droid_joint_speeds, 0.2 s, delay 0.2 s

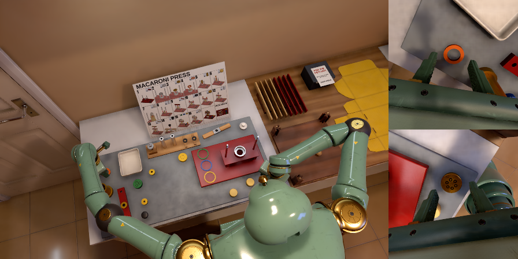R joints 103 41 -109 141 -131 93 -54, 318 -144 54, -1 0 -100, -80 -61 1, 57. L joints 90 55 -84 45 119 -101 -46, 565 561 55, 0 0 -100, -92 -40 0, 57. Torso joints 254. Base. Camera 75 193 1240, 43 -6 -90, -26 -96 -5

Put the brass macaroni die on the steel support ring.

[-0.10, -0.04, -0.09, -0.05, -0.19, -0.03, 0.10, 0.48, 0.00, 0.00, 0.00, 0.00, 0.00, 0.00, 0.00, 0.48, 0.000, 0.000, 0.000, 0.00]
